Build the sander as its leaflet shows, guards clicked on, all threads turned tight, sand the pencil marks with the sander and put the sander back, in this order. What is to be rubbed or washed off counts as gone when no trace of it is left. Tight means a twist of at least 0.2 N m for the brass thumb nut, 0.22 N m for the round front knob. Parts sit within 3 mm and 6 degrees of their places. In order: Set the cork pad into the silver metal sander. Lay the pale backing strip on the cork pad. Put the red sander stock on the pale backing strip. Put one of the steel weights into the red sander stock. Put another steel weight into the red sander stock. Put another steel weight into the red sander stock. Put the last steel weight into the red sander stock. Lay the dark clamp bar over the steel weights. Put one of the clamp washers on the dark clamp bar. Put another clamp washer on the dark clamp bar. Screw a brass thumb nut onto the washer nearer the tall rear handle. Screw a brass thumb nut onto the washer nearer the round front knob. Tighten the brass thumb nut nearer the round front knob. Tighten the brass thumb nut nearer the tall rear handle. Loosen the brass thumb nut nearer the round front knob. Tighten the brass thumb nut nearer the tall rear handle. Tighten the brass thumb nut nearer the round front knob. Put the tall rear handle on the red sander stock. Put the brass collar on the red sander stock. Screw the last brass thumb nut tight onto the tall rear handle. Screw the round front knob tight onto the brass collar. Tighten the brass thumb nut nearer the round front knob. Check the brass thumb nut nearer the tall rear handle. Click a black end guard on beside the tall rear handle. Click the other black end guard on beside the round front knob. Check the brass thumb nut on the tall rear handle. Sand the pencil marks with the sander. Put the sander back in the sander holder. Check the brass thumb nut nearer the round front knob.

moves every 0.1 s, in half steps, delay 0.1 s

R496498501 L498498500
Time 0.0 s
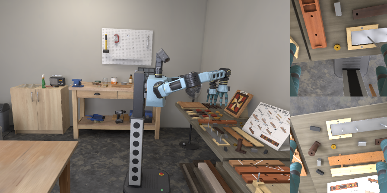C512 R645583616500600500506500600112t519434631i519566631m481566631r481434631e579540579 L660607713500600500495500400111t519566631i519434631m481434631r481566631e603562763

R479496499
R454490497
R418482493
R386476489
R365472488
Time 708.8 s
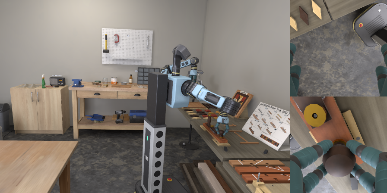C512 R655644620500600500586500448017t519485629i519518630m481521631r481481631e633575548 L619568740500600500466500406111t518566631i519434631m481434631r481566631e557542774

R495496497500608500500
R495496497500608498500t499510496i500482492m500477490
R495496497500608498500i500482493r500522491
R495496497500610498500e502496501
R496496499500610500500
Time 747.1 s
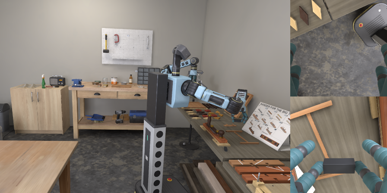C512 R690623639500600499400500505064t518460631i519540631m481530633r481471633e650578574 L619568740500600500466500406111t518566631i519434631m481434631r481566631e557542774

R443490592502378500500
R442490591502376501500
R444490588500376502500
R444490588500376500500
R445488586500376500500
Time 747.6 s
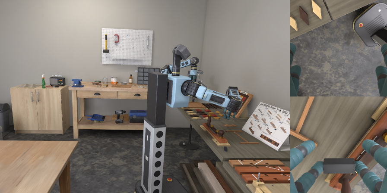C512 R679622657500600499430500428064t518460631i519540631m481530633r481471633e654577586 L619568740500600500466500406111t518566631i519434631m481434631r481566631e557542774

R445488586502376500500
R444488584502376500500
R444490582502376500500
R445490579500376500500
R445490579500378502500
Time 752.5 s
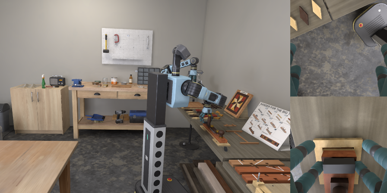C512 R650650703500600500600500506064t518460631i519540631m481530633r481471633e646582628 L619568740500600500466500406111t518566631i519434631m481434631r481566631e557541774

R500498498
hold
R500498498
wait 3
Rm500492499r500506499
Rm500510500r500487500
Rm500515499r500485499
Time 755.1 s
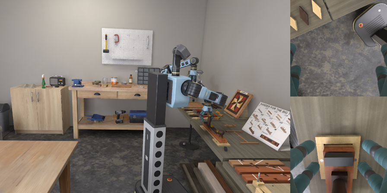C512 R650645703500600500600500506064t518460631i519540631m481537631r481463631e647580627 L619568740500600500466500406111t518566631i519434631m481434631r481566631e557542774

hold
Rt500512500i500488500m500488500r500512500
hold
Rt500512500i500488500m500488500r500512500
Rt500512500i500488500m500488500r500513500
Rt500512500i500487500m500489500r500511500
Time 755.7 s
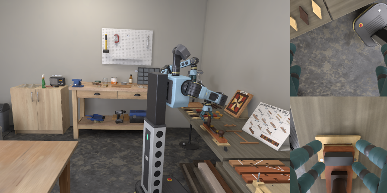C512 R650645703500600500600500506040t518472631i519529631m481526631r481474632e647580627 L619568740500600500466500406111t518566631i519434631m481434631r481566631e557542774

Rt500506500i500489500m500495500r500506500
Rt500506500i500494500m500495500r500504500
Rt500504499i500496499m500495499r500506499
Rt500509497i500489496m500487496r500514495
Rt500501500i500499500m500499500r500501500
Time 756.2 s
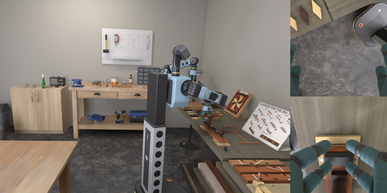C512 R650645703500600500600500506017t518484631i519517631m481516631r481485631e647580627 L619568740500600500466500406111t518566631i519434631m481434631r481566631e557542774

hold
hold
R497500497
R497504497i500501500r500498500
R499506496m500501500
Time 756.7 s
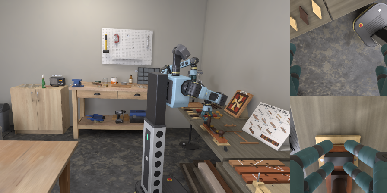C512 R650645703500600500600500506015t518484631i519516631m481515631r481485631e647581627 L619568740500600500466500406111t518566631i519434631m481434631r481566631e557542774

R500508498
R500508498
R498508499
R497508497
R500510498
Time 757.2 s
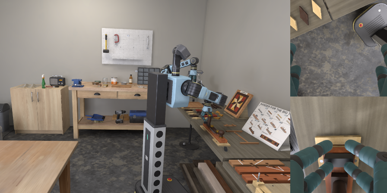C512 R650647703500600500600500506016t518484631i519516631m481516631r481484631e647581627 L619568740500600500466500406111t518566631i519434631m481434631r481566631e557541774

R500512498500502500500
R500516498
R499518496m500500501
R499520496
R500500498500500500500r500499501
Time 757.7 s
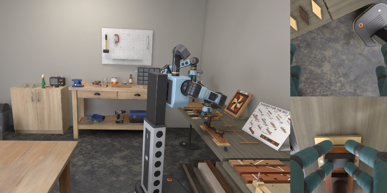C512 R650647703500600499600500506016t518484631i519516631m481516630r481484630e647581628 L619568740500600500466500406111t518566631i519434631m481434631r481566631e557542774

Rr500499502
hold
Rm500500501
hold
Rm500501501
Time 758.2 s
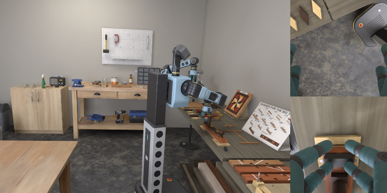C512 R650647703500600499600500506016t518484631i519516631m481516631r481484631e647581628 L619568740500600500466500406111t518566631i519434631m481434631r481566631e557542774

Rt500499500
R500498498t500487500i500512500m500515500r500485500
R499490496t500476500i500524500m500530499r500469499
R499476496m500534498r500466498
R499462496m500521498r500479498
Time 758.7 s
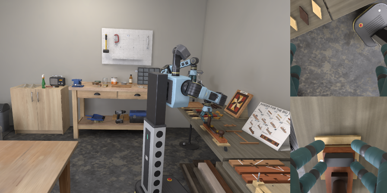C512 R650646703500600499600500506052t518465632i519533631m481538632r481462632e647580628 L619568740500600500466500406111t518566631i519434631m481434631r481566631e557542774

R497444497m500504499r500496499
R499426496m500496500r500504500
R505400486500508502500r500506501
R517376467500520502500m500496501
R535378434500544502500
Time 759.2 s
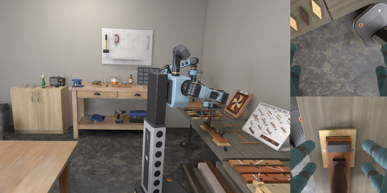C512 R651630702500600500600500502063t518460631i519540631m481541631r481459631e650574625 L619568740500600500466500406111t518566631i519434631m481434631r481566631e557542774

R557404395500572500500r500501500
R574440364500594500500
R583470345500608502500
R588488338499614502500
R587498336499616502500
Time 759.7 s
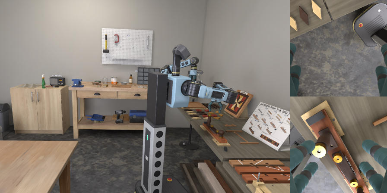C512 R665617677500600502584501446063t518460631i519540631m481540631r481460631e657570601 L619568740500600500466500406111t518566631i519434631m481434631r481566631e557542774

R587502336499616502500
R587502336498616500500
R581516346498608500500
R573536362498596500500
R555552398498572500500
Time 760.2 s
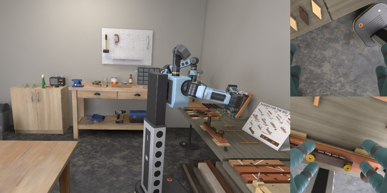C512 R681619647500600502524502403063t518460631i519540631m481540631r481460631e652570575 L619568740500600500466500406111t518566631i519434631m481434631r481566631e557542774

R532558438498544500500
R513548470
R503530489498508499500
hold
hold
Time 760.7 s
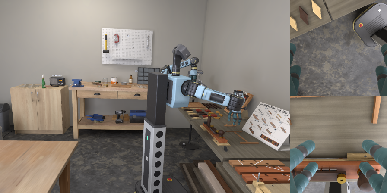C512 R686628639500600501505501400063t518460631i519540631m481540631r481460631e650573571 L619568740500600500466500406111t518566631i519434631m481434631r481566631e557542774

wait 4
R498498500
hold
hold
hold
B499500498
B490499487
B477497470
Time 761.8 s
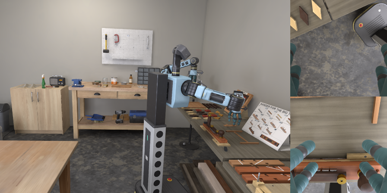C512 R685628639500600501504501400063t518460631i519540631m481540631r481460631e648573569 L620568739500600500466500406111t518566631i519434631m481434631r481566631e558542773

B466496455
B463495451
B469496459
B482497476
B493498485
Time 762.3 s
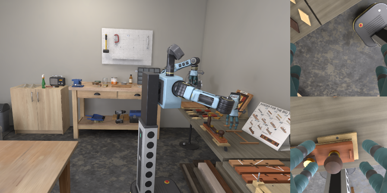C512 R667627611501600501490501401063t518460631i519540631m481540631r481460631e622573549 L616567720501600501453501412111t518566631i519434631m481434631r481566631e562541764

B495495478
B491490462
B487487452
B487488454
B491491467
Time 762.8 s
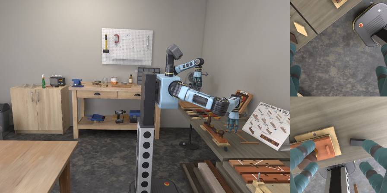C512 R661628592500600501478501402063t518460631i519540631m481540631r481460631e606573533 L623568706500600500443500418111t518566631i519434631m481434631r481566631e573541754

R500500508
hold
hold
hold
hold
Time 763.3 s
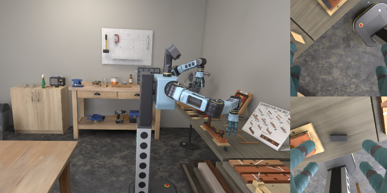C512 R658628586500600500475500403063t518460631i519540631m481540631r481460631e603573531 L625569702500600500440500420111t518566631i519434631m481434631r481566631e576542752

hold
hold
hold
hold
hold
